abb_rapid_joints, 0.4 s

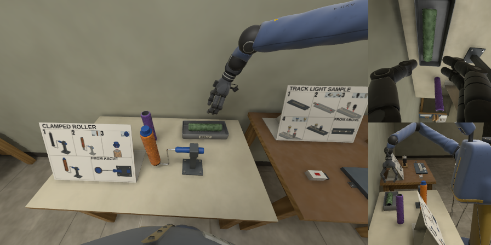R joints 121 32 -120 109 -52 27 -17, 734 -52 956, -4 31 -95, -99 -13 0, 59, tips 0 -41 176, 15 40 178, -15 40 178. Torso joints 566. Camera 138 8 1386, 71 12 -69, 16 -99 0
MoveAbsJ [121.4,32.4,-119.5,108.6,-52.2,27.1,-16.9], vmax, fine, tool0;
g_MoveTo 59.0;
Set_thumb [0.0,-41.3,176.2];
Set_index [15.2,40.2,177.6];
Set_middle [-15.2,40.2,178.0];
Set_torso [566.2];

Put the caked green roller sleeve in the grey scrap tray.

Stop;
